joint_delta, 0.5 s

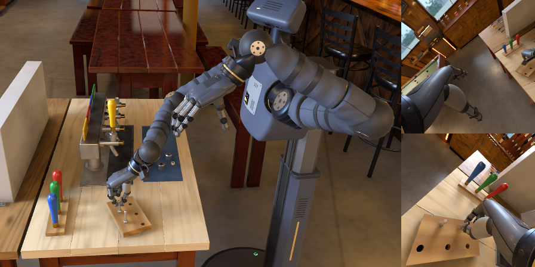R joints 60 -2 -85 66 23 -74 81, 590 92 62, 0 0 -100, 100 -8 0, 0, tips 15 38 124, 16 56 126, 6 44 72, -10 40 64, -21 39 58. L joints 28 111 6 107 108 -80 18, 403 440 528, 0 0 -100, -100 0 0, 96, tips 15 12 123, 21 -106 124, 4 -106 125, -13 -107 122, -28 -104 102. Torso joints 770. Base. Camera 609 1285 969, -21 -86 -47, -98 20 6

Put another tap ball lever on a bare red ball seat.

R529519529563522442485500t501512495i502488495m500500494r500500496l500501496 B500500500
